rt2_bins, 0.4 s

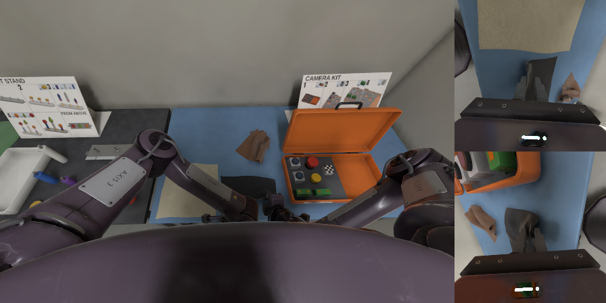R 305 -191 26, 61 -3 -79, -79 3 -61, 16. L 313 -28 26, 62 -2 -79, 79 -4 62, 16. Base. Head -3 58. Camera 123 -6 725, 52 -2 -85, -5 -100 0

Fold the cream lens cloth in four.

0 126 128 131 128 134 128 218 125 128 132 129 136 128 218 128 128 128 128 128
